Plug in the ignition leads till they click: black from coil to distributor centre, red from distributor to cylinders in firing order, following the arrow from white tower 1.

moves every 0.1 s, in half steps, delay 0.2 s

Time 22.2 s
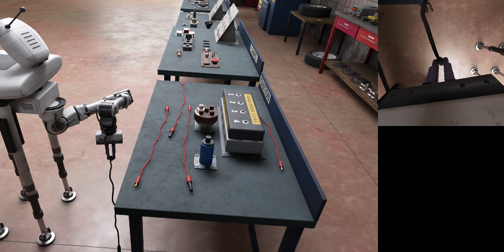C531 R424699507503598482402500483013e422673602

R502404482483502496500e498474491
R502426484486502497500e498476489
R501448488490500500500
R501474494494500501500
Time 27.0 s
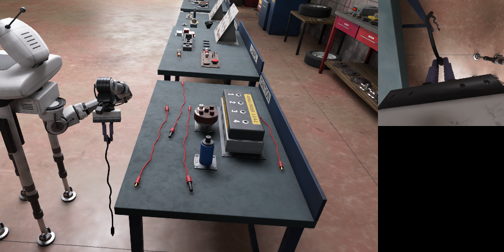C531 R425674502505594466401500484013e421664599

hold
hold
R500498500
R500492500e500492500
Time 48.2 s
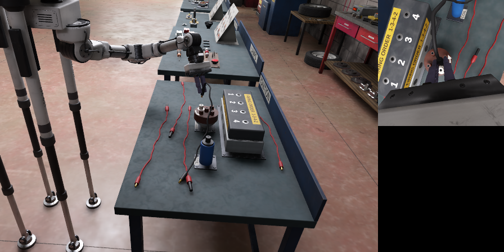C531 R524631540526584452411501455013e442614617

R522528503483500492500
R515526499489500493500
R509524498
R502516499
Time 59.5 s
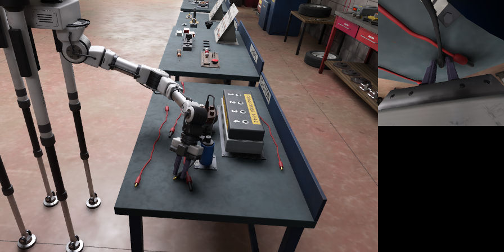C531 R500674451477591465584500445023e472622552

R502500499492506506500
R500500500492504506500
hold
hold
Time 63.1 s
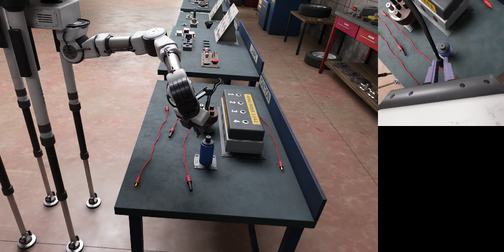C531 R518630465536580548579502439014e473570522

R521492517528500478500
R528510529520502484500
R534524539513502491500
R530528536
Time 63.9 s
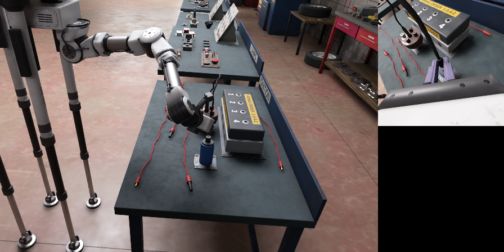C531 R527633475548561563579502438014e472571519

R500500500
R500502500
R502510500498500500500
R502518499
R502518500
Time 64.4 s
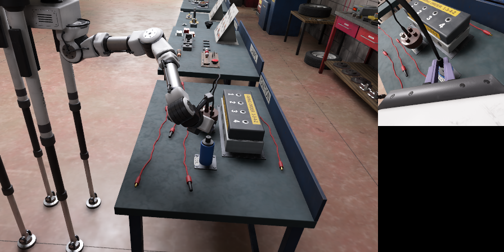C531 R527634475548561563579502438014e472571520

R500514500e499502496
R500512500
R500512498
hold
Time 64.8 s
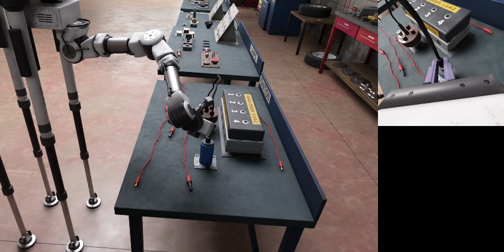C531 R528637475548561563579501438014e472573519

R500506500498500500500
hold
R500506500
R500508500
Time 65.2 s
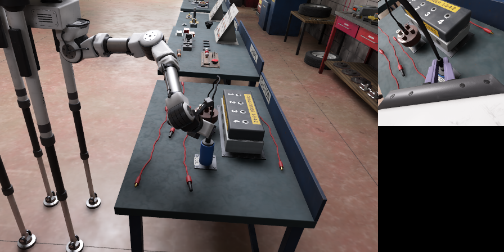C531 R528638475549561563579501438014e472573519

R500516500500500502500
R502526500499500504500
R502536500499500506500
R502538500496500507500
R502548500
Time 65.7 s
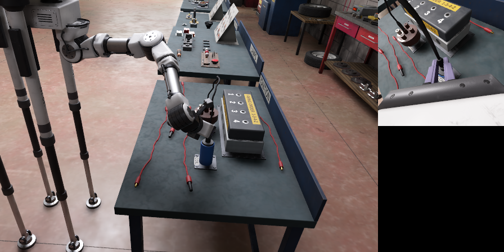C531 R528639475548561563579501439014e472574519

R502552500496500509500
R502548500
hold
R502536500494502507500
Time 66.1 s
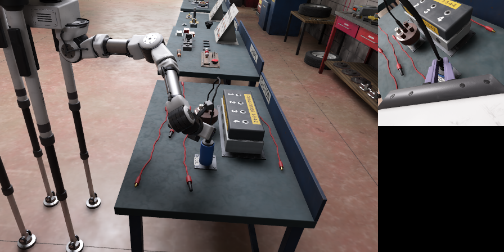C531 R528640475548561563579501439014e472577518

R505508497500500502500
hold
hold
hold
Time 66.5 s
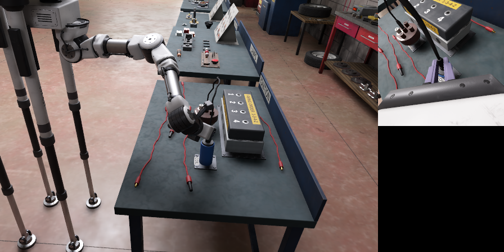C531 R528640475547560564580502439014e472577518

hold
R504506499
R502506500498502500500
R502504500
R502504500498502500500
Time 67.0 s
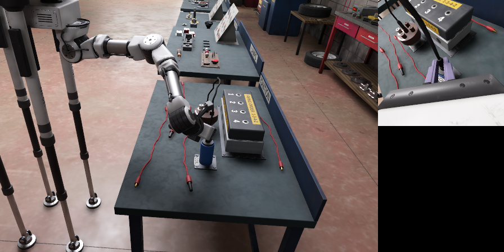C531 R528640475547561564580502440014e472577518

R502502500496502499500
R502502500496504499500
hold
hold
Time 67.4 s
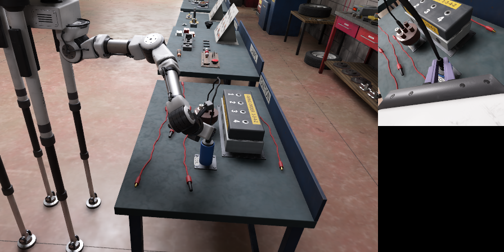C531 R528640475548561563579501439014e473576519

R504502501500500500510
hold
hold
R502502500
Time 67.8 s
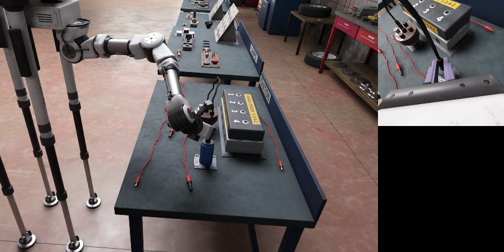C531 R528640475548561562579501438018e473576519

R497498497
R487484485
R475470469498502500500
R457460455495508503500e489470485
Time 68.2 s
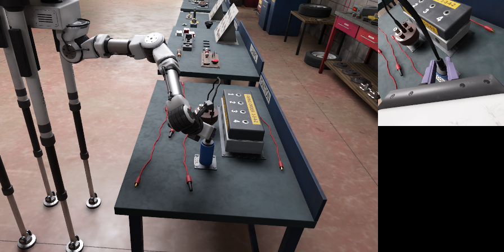C531 R528640475548561562579501438024e473576520

R447460454492516506500
R452478470489524510500
R464500489487530513500
R467512498486534515500
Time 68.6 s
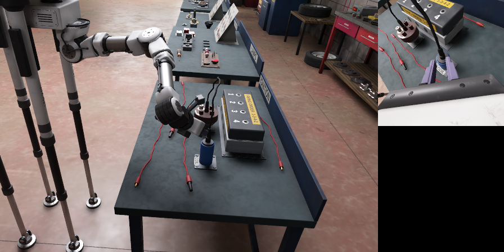C531 R519632466552565556573500432024e471571518

R468512503488534518500
R469510511489536518500e510480568
R473508518489536518500e508480578
R477506525490536516500e505482581
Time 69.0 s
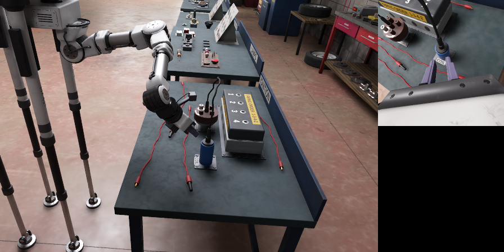C531 R512634466555575536555500416024e474567529

R480506532492534517500
R480504538494536517500
R481502543496536517500
R482502547498536518500
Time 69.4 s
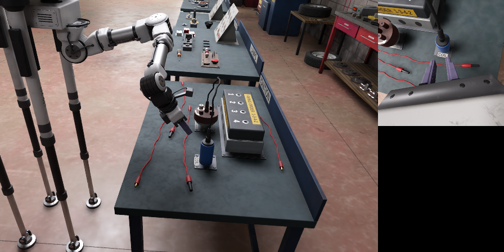C531 R507636471552584517532500405024e475563546

R484502550498536518500e487496589
R487500554498536516500e480496590
R486498558500536516500e476500589
R487500561502536517500e474502584
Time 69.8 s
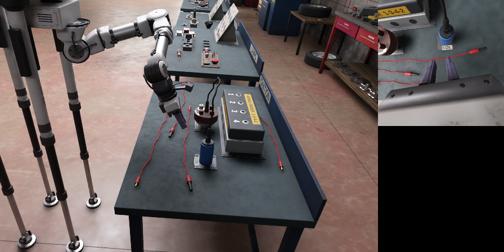C531 R503636481544590502505500400024e473562565

R489498561502538517500
R488498565503538515500
R486498565504536515500
R486500567507536514500
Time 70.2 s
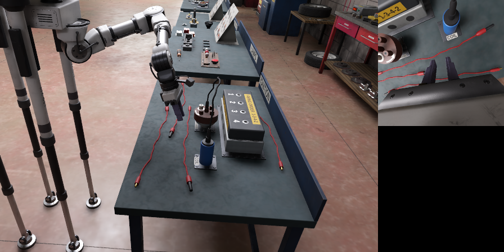C531 R500635494532594493479500402024e468562583

R488498565507538514500e467510558
R488498567507538514500e467508552
R488496567509538514500e468506546
R487498569511538513500e469506542
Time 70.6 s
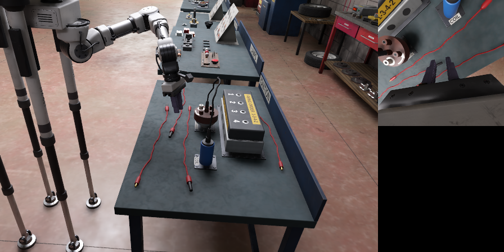C531 R497635508520597489454500411024e461565598

R489498569511536513500e470504538
R489498569511536513500e471502534
R489498569512538511500e472502530
R490498568512538509500e473500528
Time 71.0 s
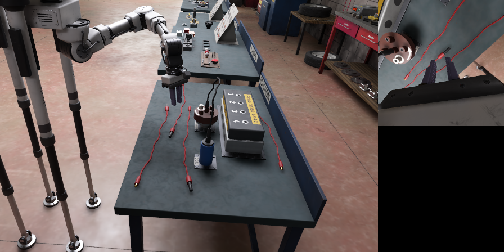C531 R495634522508599493432500426024e454567607

R490498568514536510500e476498523
R493500570516536510500e479494518
R498504569519536509500e482494516
R500510568519536509500e487494509
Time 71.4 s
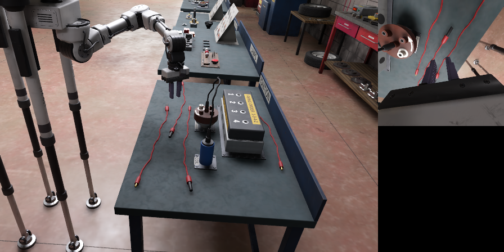C531 R493634536500600500415500447024e448567613

R504514567521534507500e490492506
R511520566523532508500e496490501
R517524564523532506500
R524534561528530505500
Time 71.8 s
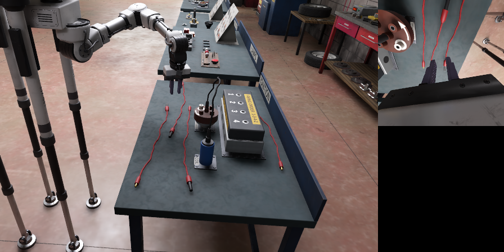C531 R493636550496599515405501470024e445566615

R532542557530528503500
R541552551532526504500
R549560545533522502500
R557568538533518500500e551520453
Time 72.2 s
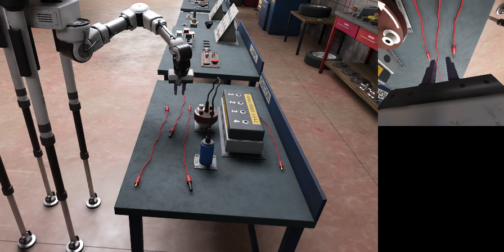C531 R498644563497594534400500491024e447565613

R557566530533514498500
R546554521527510498500
R534538514517506498500
R517520506509502498500
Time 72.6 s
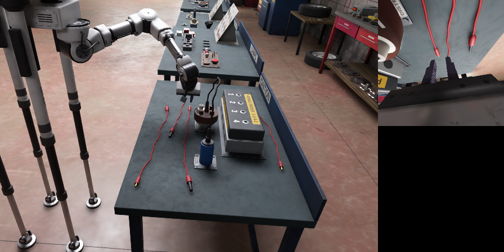C531 R509657571502583555400500504024e457570604

hold
R500500498
R500500500
R501504504
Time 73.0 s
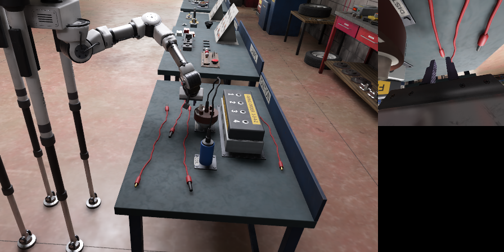C531 R512661572503580560400500505024e461573600

R500516516
R497528530500502500500
R498534534
R498534533
R500532525
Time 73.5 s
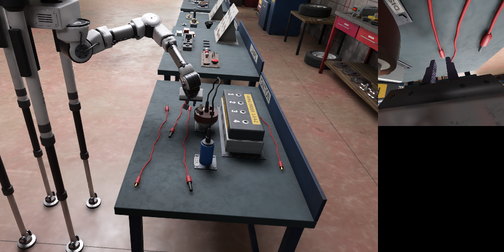C531 R512664575504580560400500506024e460575602

R499532520e499512504
R502530517
R503526515
R502516511
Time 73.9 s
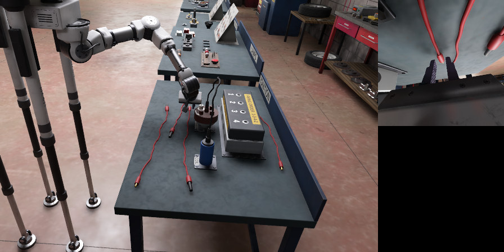C531 R512671581504580560400500506024e459579604

hold
R500504502
hold
R500504502500500500476
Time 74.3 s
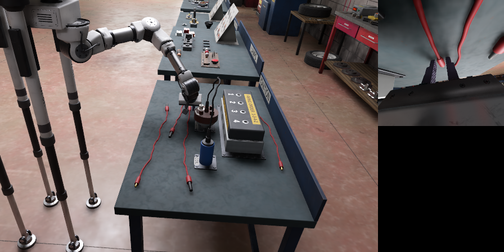C531 R512674583504580560400500506024e459580604

R500502502
hold
hold
hold
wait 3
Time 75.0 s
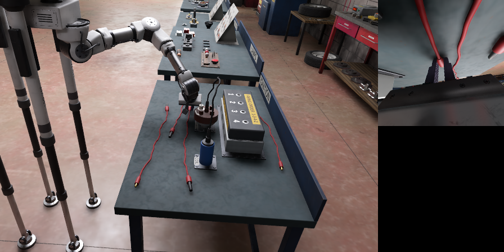C531 R512674583504580560400500506014e459580605

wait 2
R502502500500500500510
R502502500500500500508
hold
R500502500
hold
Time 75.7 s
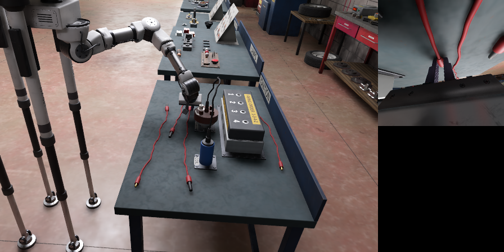C531 R512674583503580560400500506015e459580604

hold
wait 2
R500502500502500499500
R500500500511500498500
R502500500517500498500
